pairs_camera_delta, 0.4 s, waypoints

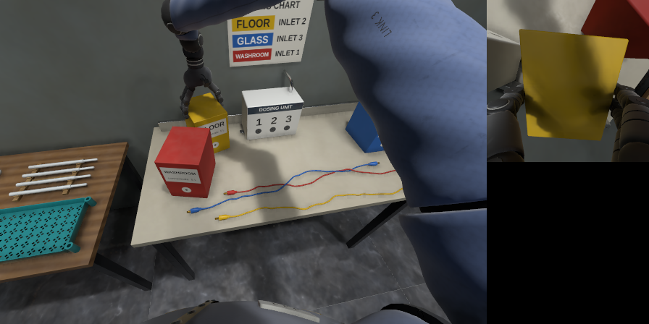R -176 -242 856, 0 66 75, -86 38 -33, 145, tips 0 -83 178, 15 85 179, -15 84 179. Base. Head 0 48. Camera 687, 0 -66 -75

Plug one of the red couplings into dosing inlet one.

position x=+14 y=-2 z=-7 rotation rx=-0.3 ry=-5.1 rz=-5.3 grip=-15 thumb thumb_x=+0 thumb_y=+31 thumb_z=+5 index index_x=+0 index_y=-26 index_z=+5 middle middle_x=+0 middle_y=-27 middle_z=+5 | base forward=+0 left=+0 turn_left=+0.0 | head pan=+0.0 tilt=-0.1
